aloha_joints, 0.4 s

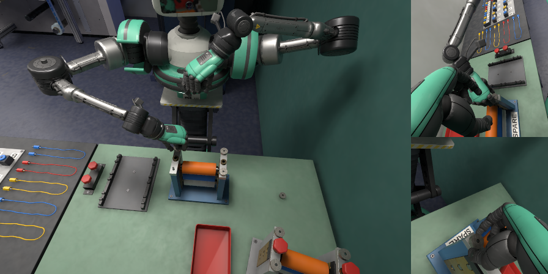R joints 98 45 -98 114 122 -61 -54, 332 -23 230, 0 -1 -100, -42 91 -1, 13, tips 15 27 125, 15 67 126, 6 43 74, -10 40 66, -21 39 60. L joints -40 119 84 135 125 -62 14, 258 50 426, 0 -1 -100, -43 90 -1, 25, tips 15 -19 124, 15 -75 126, 6 -43 74, -9 -40 66, -22 -39 59. Torso joints 363. Base. Camera 775 98 849, -62 -3 -78, -6 100 1
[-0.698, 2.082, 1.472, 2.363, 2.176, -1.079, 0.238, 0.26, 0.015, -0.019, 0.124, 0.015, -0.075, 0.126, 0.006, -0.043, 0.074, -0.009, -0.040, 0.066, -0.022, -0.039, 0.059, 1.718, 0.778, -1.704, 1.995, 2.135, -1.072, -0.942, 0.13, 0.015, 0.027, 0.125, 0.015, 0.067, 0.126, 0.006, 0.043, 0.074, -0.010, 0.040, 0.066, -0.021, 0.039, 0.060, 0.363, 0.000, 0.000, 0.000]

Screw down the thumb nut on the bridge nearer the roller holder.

[-0.697, 2.083, 1.472, 2.363, 2.176, -1.079, 0.239, 0.26, 0.015, -0.019, 0.124, 0.015, -0.074, 0.126, 0.006, -0.043, 0.074, -0.009, -0.040, 0.065, -0.021, -0.039, 0.059, 1.723, 0.791, -1.710, 2.013, 2.118, -1.048, -0.899, 0.00, 0.019, 0.058, 0.113, 0.020, 0.038, 0.113, 0.006, 0.043, 0.072, -0.010, 0.040, 0.063, -0.021, 0.039, 0.058, 0.363, 0.000, 0.000, 0.000]
